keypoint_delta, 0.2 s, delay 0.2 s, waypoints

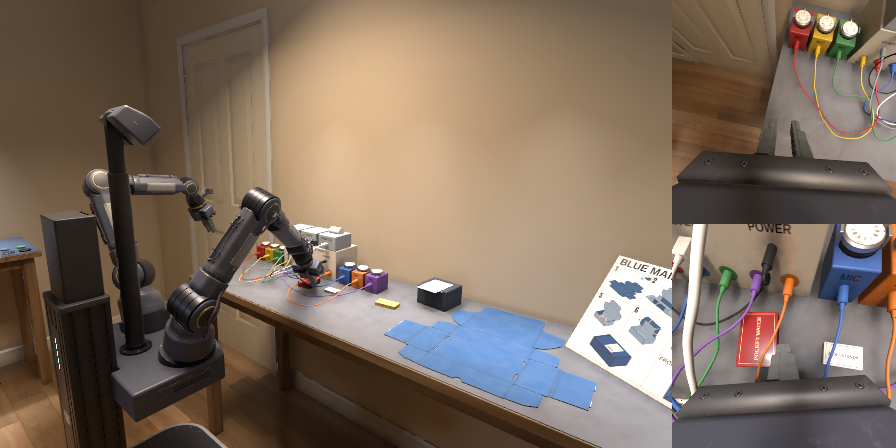R -85 531 1459, 24 82 52, 91 0 -42, 0. L -547 355 1635, 25 88 40, 85 0 -53, 19. Base. Camera 560, 0 20 98, 100 -1 0

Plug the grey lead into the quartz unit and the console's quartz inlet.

R514480494498499502498500502 L500500500 B500500500
